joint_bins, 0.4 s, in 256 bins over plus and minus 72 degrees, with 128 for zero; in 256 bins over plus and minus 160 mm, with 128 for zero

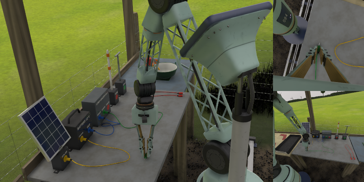R joints 29 23 142 23 23 -148, 428 -161 861, -2 19 -98, 99 13 0, 12. Torso joints 26. Base. Camera -27 1077 1858, 32 -84 -44, -94 -33 -7

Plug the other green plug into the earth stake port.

141 127 113 121 141 148 0 128 128 128 128
